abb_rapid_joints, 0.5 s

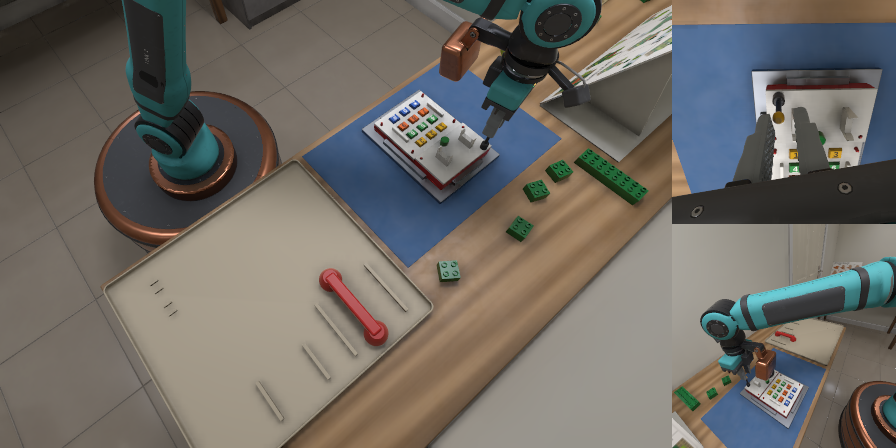R joints -18 18 83 -1 80 -160, 798 233 108, 0 -3 -100, -4 -100 3, 19. Camera 846 -274 646, -27 33 -91, 81 59 -3
MoveAbsJ [-17.9,17.7,82.8,-1.4,79.8,-159.6], vmax, fine, tool0;
g_MoveTo 19.0;

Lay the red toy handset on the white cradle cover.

MoveAbsJ [-9.9,13.2,86.9,-0.4,80.7,-120.8], vmax, fine, tool0;
g_MoveTo 34.0;
